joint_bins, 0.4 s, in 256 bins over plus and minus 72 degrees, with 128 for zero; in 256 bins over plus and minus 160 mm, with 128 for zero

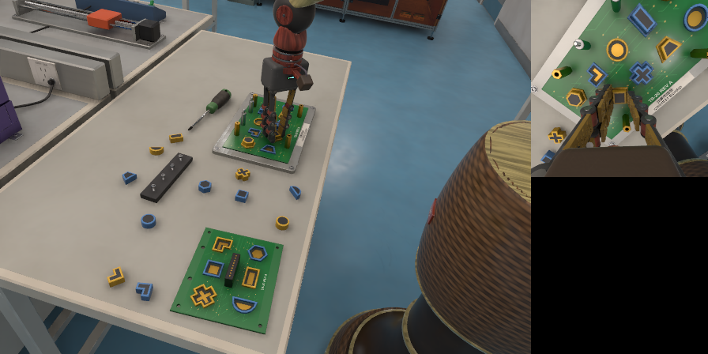R joints 6 27 35 89 0 29 29, 592 -54 38, 0 0 -100, -57 -82 0, 28. Torso joints 261. Camera 335 660 531, 27 -71 -65, -90 -43 11

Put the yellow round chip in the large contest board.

128 126 127 129 128 130 128 54 128
